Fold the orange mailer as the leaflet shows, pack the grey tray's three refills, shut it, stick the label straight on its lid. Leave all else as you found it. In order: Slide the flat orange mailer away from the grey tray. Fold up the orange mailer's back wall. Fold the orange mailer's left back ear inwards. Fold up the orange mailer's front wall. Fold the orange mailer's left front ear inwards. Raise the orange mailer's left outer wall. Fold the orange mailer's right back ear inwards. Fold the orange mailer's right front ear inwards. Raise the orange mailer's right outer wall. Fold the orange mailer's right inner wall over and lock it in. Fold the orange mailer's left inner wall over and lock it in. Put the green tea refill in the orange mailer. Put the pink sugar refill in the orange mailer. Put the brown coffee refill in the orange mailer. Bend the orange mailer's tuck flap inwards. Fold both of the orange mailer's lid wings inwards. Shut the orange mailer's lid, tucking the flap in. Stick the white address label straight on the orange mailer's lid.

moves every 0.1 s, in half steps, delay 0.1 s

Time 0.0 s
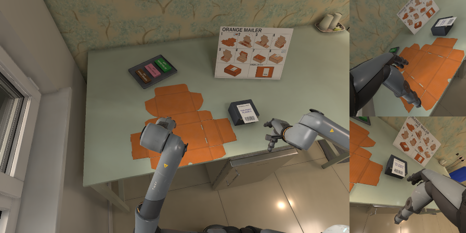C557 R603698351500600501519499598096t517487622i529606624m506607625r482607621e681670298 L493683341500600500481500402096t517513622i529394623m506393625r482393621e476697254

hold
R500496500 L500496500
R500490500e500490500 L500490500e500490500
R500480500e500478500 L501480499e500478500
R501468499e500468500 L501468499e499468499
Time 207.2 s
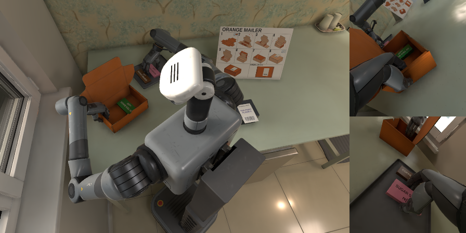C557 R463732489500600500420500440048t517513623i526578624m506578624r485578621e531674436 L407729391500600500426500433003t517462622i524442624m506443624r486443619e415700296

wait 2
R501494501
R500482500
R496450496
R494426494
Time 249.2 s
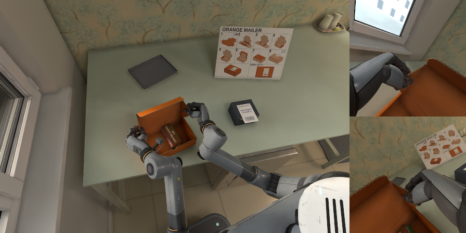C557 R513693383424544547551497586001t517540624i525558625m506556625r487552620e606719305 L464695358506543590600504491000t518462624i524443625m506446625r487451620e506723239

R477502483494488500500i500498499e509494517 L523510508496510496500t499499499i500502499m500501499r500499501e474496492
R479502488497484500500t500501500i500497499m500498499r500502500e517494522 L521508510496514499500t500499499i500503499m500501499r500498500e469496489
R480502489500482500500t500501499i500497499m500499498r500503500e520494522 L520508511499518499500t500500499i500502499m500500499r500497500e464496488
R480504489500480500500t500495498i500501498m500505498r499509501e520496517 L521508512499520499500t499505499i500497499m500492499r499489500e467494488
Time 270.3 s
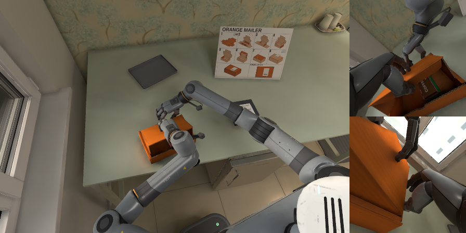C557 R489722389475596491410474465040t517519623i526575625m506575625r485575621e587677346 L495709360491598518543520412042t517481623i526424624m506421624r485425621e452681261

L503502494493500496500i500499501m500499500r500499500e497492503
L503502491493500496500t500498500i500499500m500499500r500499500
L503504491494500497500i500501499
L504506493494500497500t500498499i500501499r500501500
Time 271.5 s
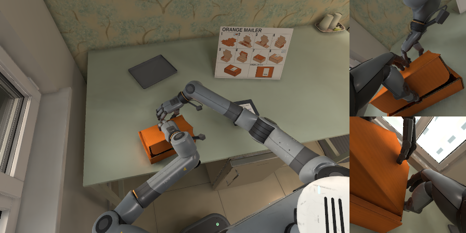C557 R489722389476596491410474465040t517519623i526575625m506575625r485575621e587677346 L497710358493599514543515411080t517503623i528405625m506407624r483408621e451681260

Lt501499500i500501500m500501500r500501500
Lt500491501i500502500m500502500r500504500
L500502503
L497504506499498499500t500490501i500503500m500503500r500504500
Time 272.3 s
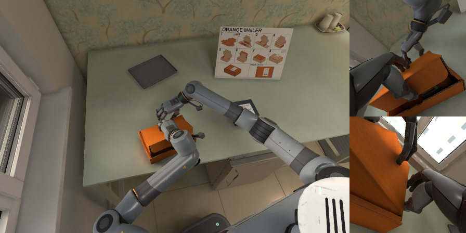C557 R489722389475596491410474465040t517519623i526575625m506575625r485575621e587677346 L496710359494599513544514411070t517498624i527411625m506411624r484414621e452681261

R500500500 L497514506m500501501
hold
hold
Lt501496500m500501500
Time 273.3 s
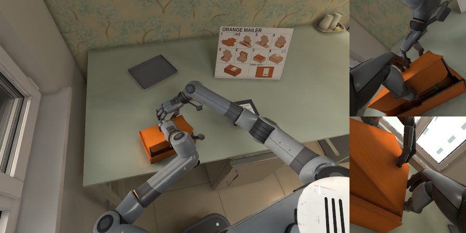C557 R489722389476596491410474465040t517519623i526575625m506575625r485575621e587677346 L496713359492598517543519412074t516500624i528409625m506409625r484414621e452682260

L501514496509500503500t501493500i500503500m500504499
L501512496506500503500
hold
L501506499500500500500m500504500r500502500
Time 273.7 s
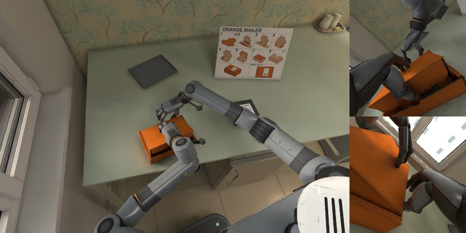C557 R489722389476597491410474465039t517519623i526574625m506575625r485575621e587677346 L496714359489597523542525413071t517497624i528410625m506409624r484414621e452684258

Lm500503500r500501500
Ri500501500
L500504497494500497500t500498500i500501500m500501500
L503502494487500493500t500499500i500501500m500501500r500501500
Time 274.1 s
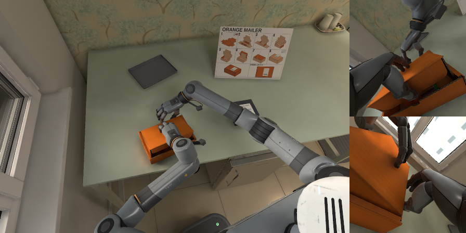C557 R489722389476597491410474465040t517519623i526575625m506575625r485575621e587677346 L496714359489597523542525413071t517497623i528410625m506409624r484414621e452684258

L504500490481500490500t500501500i500499500m500499500r500499500
L506498489477500489500t500502500i500499500m500499500r500499500
L506498489477500489500t500500501i500501500m500501500r500501500e499486516
L506498489479498490500t500499500i500501500m500502500r500501500e499486516
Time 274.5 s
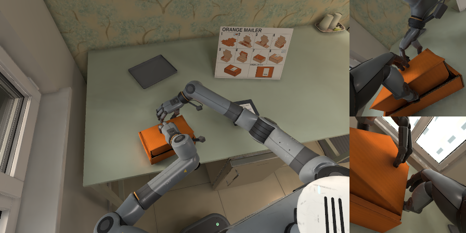C557 R489722389476597491410474465040t517519623i526575625m506575625r485575621e587677346 L497713357495599511543512411079t517500623i528406625m506404624r484411621e452682260

R504484507499502501500 L506498489483498492500t500504500i500496500m500498500r499494500
R513452521497506506500 L504502490486500492500t500508500i501492501m500494501r499487500
R529430528499510510500e550492521 L504504490489500494500t500506500i501494500m500497501
R551432522497512511500 L504506490491500497500t500506499i500495500m500493501r499489500
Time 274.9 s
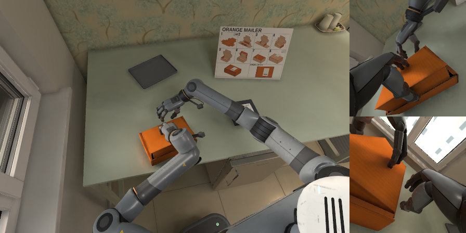C557 R491716392473596490410471468040t517519623i526575625m506575625r485575621e592675349 L498713355500600500544500410090t516507623i528400625m506400624r483403621e452680262

R572446515497512511500 L506512489494500497500t500503500i500497500r500495500
R584456509496512513500 L506516489494500497500t501505499i500496499m500493501r500495500
R586462503496512513500 L504516493493500496500t501502499m500496500r500498500
R588466496497512511500 L501518496493500496500t500502499m500497500r500498500
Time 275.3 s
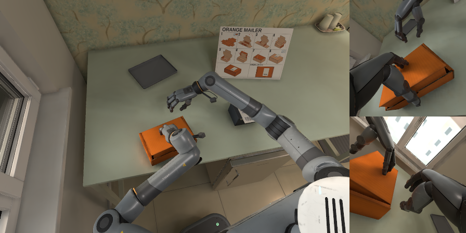C557 R506704395463593492410463476040t517519623i526575625m506575625r485575621e614681349 L499714352502600497544497410096t517512622i529395624m506391625r482395621e452681262

R588472488496512510500 L500518497494500497500t500501500
R586480475494512511500 L501518499m500500501
R586486464496512513500e604518459 L500516500m500501501
R583488458497510511500 L500512500
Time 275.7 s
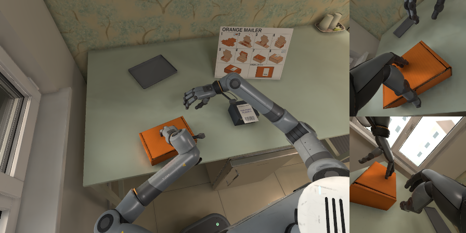C557 R525698391455589494412455486040t517519623i526575625m506575625r485575621e636686342 L500717352503600495544494411096t517512622i529394623m506390625r482393621e452682261

R567492465497508509500 L500510500m500502500
R534496483
L499504501m500504501
L499490501
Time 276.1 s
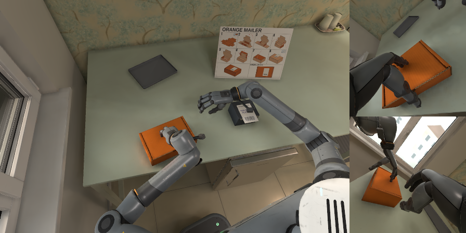C557 R537696385450587495414450490040t517519623i526575625m506575625r485575621e647687336 L500717352502600495545495411096t517513622i529394623m506390624r482393621e452682261

L494470497m500505501
L487444493m500502500
L487444490m500500499
L493468493
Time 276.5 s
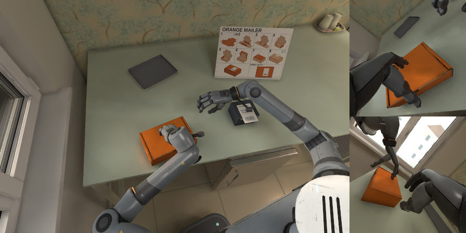C557 R536697385450587495414450490040t517519623i526575625m506575625r485575621e646687337 L498709351503600494544493411096t517513622i529394623m506394625r482393621e451679261

Lm500499500
hold
hold
hold
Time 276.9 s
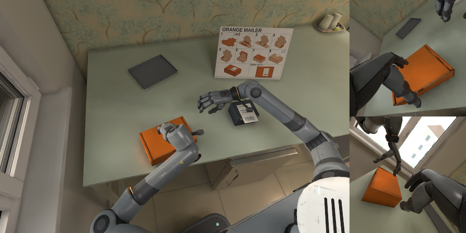C557 R536697385451587495414450490040t517519623i526575625m506575625r485575621e646687337 L497707351503600494544493411096t517513622i529394623m506393625r482393621e451679261

hold
R501498499
hold
hold
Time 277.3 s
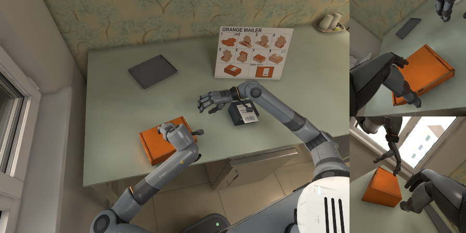C557 R536696385450587495414450490040t517519623i526575625m506575625r485575621e646687337 L497707351503600494544493411096t517513622i529394623m506393625r482393621e451679261

hold
R501500499 B496500498
B485500492
B469500482
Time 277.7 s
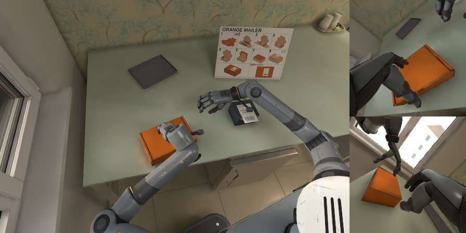C557 R537697385451587495414450491040t517519623i526575625m506575625r485575621e648687334 L498707350503600494544493410096t517513622i529394623m506393625r482393621e452679260

B456501475
R511492486 L511492486 B453501472
B460501477
B474501486
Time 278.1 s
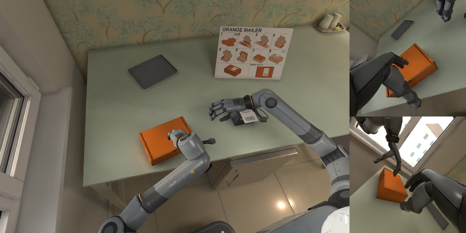C557 R555696370450587498413450496040t517519623i526575625m506575625r485575621e662687311 L514707338503600494538493408096t517513622i529394623m506393625r482393621e461679252

R487508513 L489508514
R485512521 L485512521
hold
hold
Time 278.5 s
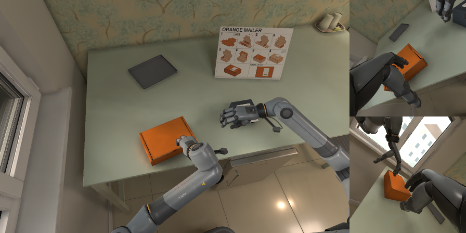C557 R558697367450587499413450498040t517519623i526575625m506575625r485575621e663687308 L516707336503600494536493407096t517513622i529394623m506393625r482393621e462679251

hold
hold
hold
hold
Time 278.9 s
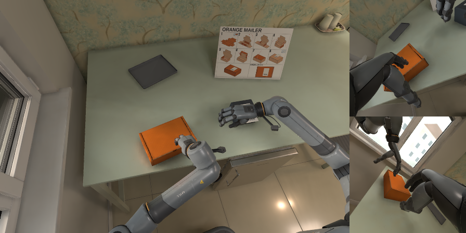C557 R558696365450587499413450498040t517519623i526575625m506575625r485575621e663687308 L517706335502600494536494407096t517513622i529394623m506393625r482393621e462679251

hold
hold
Lt502499501i500499499
Lt527482503i501494497m500494499r500498500
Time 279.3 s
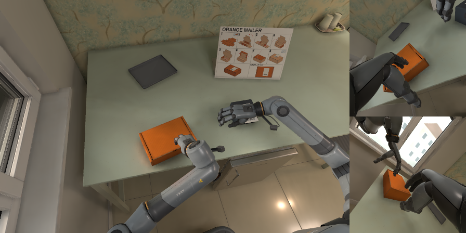C557 R558697367450587499413450498040t517519623i526575625m506575625r485575621e663687308 L516707336503600494536493407096t517513622i529394623m506393625r482393621e462679251

Lt554452493i503476487m500485497r499489496
Lt557424474i504466477m500470490r498476489
Lt527411456i503470478m500463481r497472483
Lt489426457i502485486m500475484
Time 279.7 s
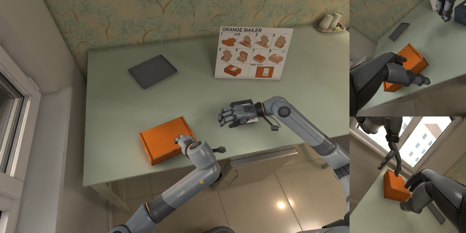C557 R558697367450587499413450498040t517519623i526575625m506575625r485575621e663687308 L516707336503600494536493407070t578457609i532370610m506370619r480376614e462679251

Li501494493m500489491r499489491
Lt485484491i500497496m500494493r499491491
Lt493496499m500495495
R504500501500506497500t500504500i500495500m500495500r500496500 L491502497500506500500t495497500i501495494
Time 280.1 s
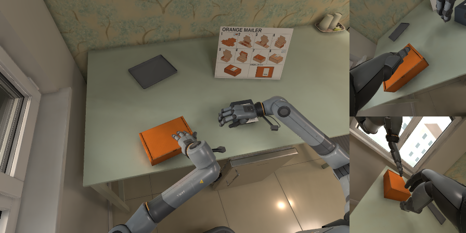C557 R558696366450587499413450498040t517519623i526575625m506575625r485575621e663687308 L516707335503600494536493407027t563400574i533362603m506350604r478358600e462679251

R517500500498518493500t501506499i500496499m500498499 L470504493503518503500t496498499
R530500498498528490500t500500501i500499500m500499500r500499500 L452504486506528503500t499499499
R535502495498534490500t500502500i500498500m500499500r500498500 L445504482506534503500t499499500
R537502497498534490500t501512498i499493499m500495499r500499500 L445504485506536503500
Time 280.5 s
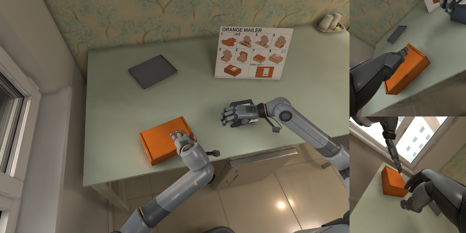C557 R562697367455589505412455511034t517522623i526572624m506573624r485572621e671683304 L509708334500600496522496403027t559397574i533360600m506347602r478356597e456675240

R537506500497534489500t500501500i500499500m500500501 L445506491506534503500
R540508502497534489500t500499500i500501500m500499500 L443508495506534503500t501500500
R541510504497534492500 L443506498504534504500t499500500
R540508502496534493500 L443504498504534504500t499500500
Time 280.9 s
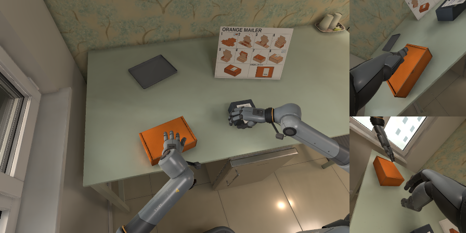C557 R571698367464592514414462534029t517525623i526570624m506571625r485571621e679680298 L497709332498600500496500400027t560397574i533360600m506347602r478356597e452669227

R540510502497536494500 L443504498506534503500t499500500
R540510502497536494500 L442506499504534501500t498499500e490460470
R538512504497536494500 L443506504504534501500
R537514505497534497500 L445504505504534504500
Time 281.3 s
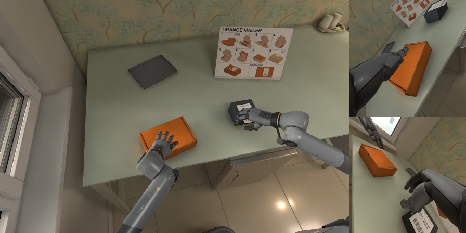C557 R580700368472594520425466557030t517524623i526570624m506570624r485571621e682682292 L485710332497600504471503404027t559397574i533360600m506347602r478356597e450661221

R535516507499534499500 L445504508504534504500
R534516505501536499500 L446504509506534503500
R531516505503536500500 L448504511506534503500
R528516505504534501500 L448504513506534503500
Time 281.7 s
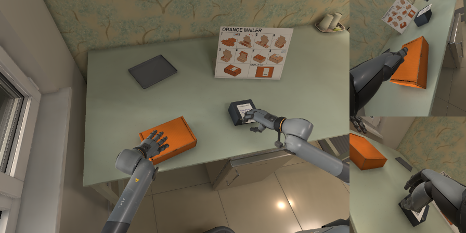C557 R587703370479594526442467574030t517524623i526570624m506570624r485571621e681689285 L473711334496599509448506415026t558397574i533360600m506347602r478356597e449660222

R527518507507534504500 L448504516506534503500
R526520505511534506500 L449502518504534504500
R523522505514532505500 L452502518504534504500
R520522505518528507500 L452502518506536503500
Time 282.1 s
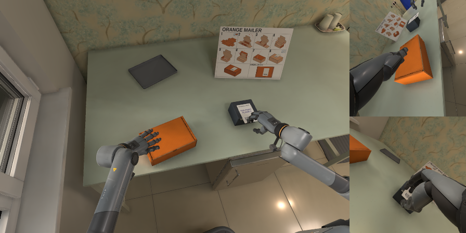C557 R593707371483592536464460584030t517524623i526571624m506570624r485571621e677700276 L462712337497599514428507431026t558397574i533360600m506347602r478356597e450663228

R517520505523524508500 L454504519506536503500
R514520503526522508500 L455502523504534504500
R513522504530518507500 L456502525504534504500
R511522506533514507500 L466502520504528504500
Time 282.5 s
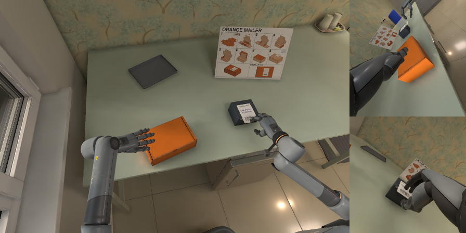C557 R597711373484583554482444581030t517524623i526571624m506570624r485571621e668711263 L452712342499598519413508452027t558397574i533360600m506347602r478356597e454666241

R510520504534510508500 L482502510503516503500
R507520501530506507500
R504520501
R503514503 L499498499
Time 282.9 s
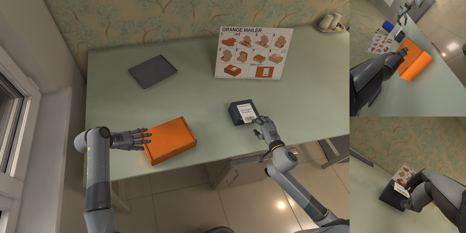C557 R599715375485569571491428568030t517524623i526571624m506570624r485571621e655718250 L449713344500598520408508462027t558397574i533360600m506347602r478356597e455666246

hold
hold
hold
hold
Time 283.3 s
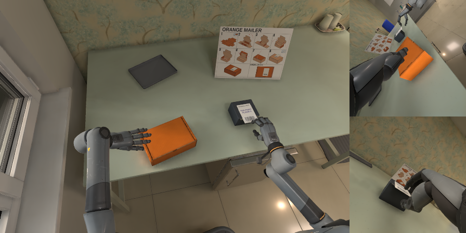C557 R599716375485569571491427568030t517524623i526571624m506570624r485571621e655718250 L449713344500598520408508462027t558397574i533360600m506347602r478356597e455666246

hold
hold
hold
L500498500
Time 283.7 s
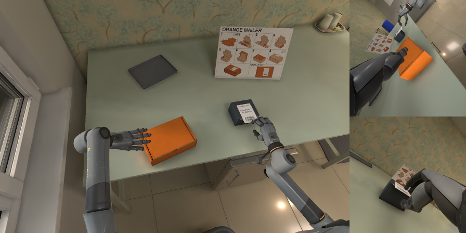C557 R599716375485568571491427568030t517524623i526571624m506570624r485571621e655718250 L448713344500598520408508462027t558397574i533360600m506347602r478356597e455666245

hold
hold
hold
R497500514
R495502528e498500528
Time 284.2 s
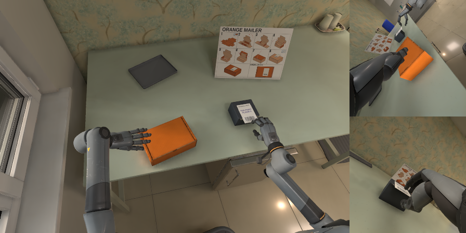C557 R599716375485568571491427568030t517524623i526571624m506570624r485571621e655718251 L448712344500598520408508462027t558397574i533360600m506347602r478356597e455666245

R493504533e498500534 L500502500
R493504533 L500502500
R495502531
R495500528
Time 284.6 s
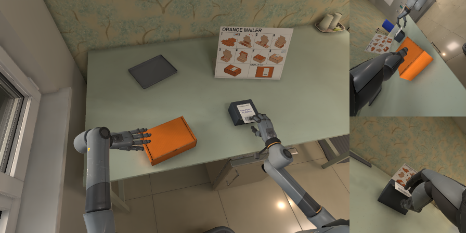C557 R598717382485569571491427568030t517524623i526571624m506570624r485571621e654718258 L448713344500598520408508462027t558397574i533360600m506347602r478356597e455666245

R497500517
hold
hold
Rt500502500i500498500m500498500r500497500
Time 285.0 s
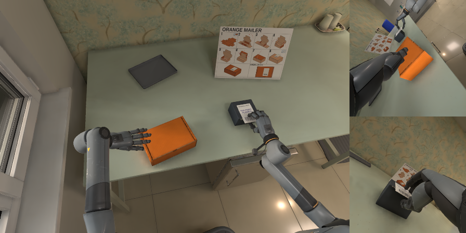C557 R597717386485568571491427568030t517524623i526571624m506570624r485571621e653718260 L448712344500598520408508462027t558397574i533360600m506347602r478356597e455666245

Rt500504500i500496500m500496500r500495500
Rm500496500
Rt500503500i500496500m500496500r500495500
Rt500503500i500496500m500496500r500495500
Ri500496500m500496500r500495500
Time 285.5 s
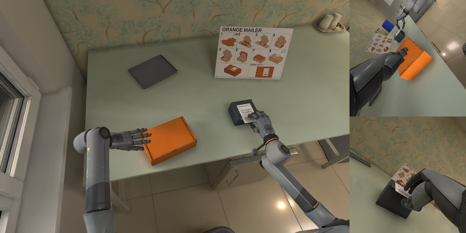C557 R597717386485568571491427568022t517528623i525566624m506565624r486565621e653718260 L448712344500598520408508462027t558397574i533360600m506347602r478356597e455666245

Rt500503500i500496500m500495500r500495500
Rt500503500i500496500m500495500r500495500
Rt500503500i500496500m500495500r500495500
Rt500503500i500496500m500495500r500495500
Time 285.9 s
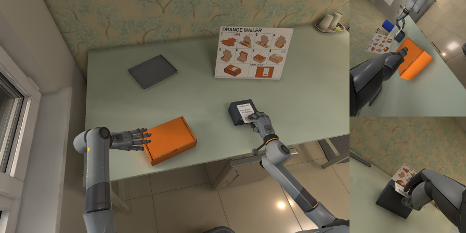C557 R597717385485568571491427568013t517531623i525561624m506559624r486559621e653718260 L448712344500598520408508462027t558397574i533360600m506347602r478356597e455666245

Rt500503500i500496500m500495500r500495500
Rt500504500i500496500m500501500r500495500
Rt500505500i500495500m500501499
Rt500501500i500495500r500499500
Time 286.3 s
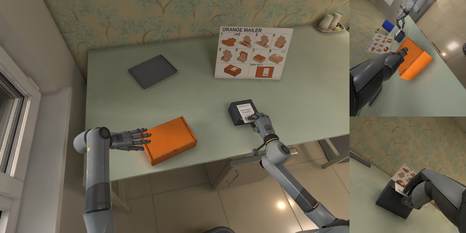C557 R597717385485568571491427568008t517532624i524556625m506558625r487554622e653718260 L448712343500598520408508462027t558397574i533360600m506347602r478356597e455666245

Rt500502499i500498500m500499500r500498499
Rt501508498i500498499m500497500r500497499
Rt501509498r500498499
Ri500498499m500498499
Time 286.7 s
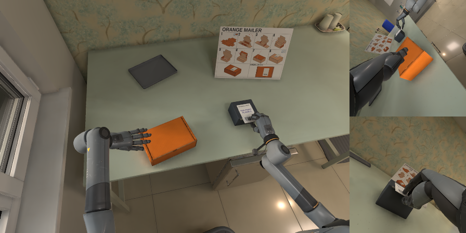C557 R597716385485568571491427568007t517533624i524554625m506557625r487553622e653718260 L448712344500598520408508462027t558397574i533360600m506347602r478356597e455666245

hold
Rt500507498i500497499m500497499
Rt501508498i500496498
Rt501509497
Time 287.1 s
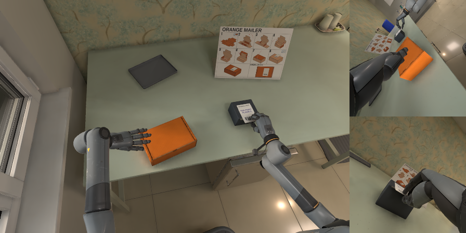C557 R597716385485568572490427568004t517535623i524554625m506557624r487554622e653718260 L448712343500598520408508462027t558397574i533360600m506347602r478356597e455666245

Rt501510497i500495498m500497499r500497499
Rt501510497
Rt501511497i500495498m500496498
hold
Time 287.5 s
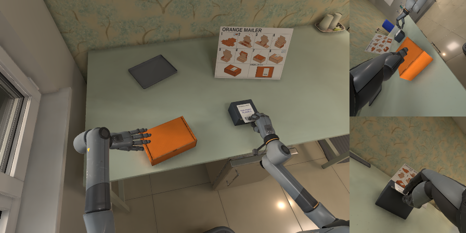C557 R597716385485568572490427567003t517536623i524554624m506557625r487554622e653718260 L448712343500598520408508462027t558397574i533360600m506347602r478356597e455666245

Rt501512496i499494498m500495498r500496498
hold
Rt502513495i499492497r500495498
R500500500
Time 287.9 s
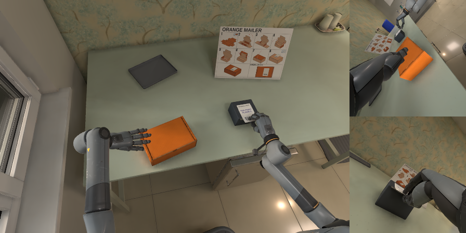C557 R597716385485568572490427567002t517537623i524553624m506557625r487554621e653718260 L448712343500598520408508462027t558397574i533360600m506347602r478356597e455666245

R501492496
R503482491
R503472486
R504468479
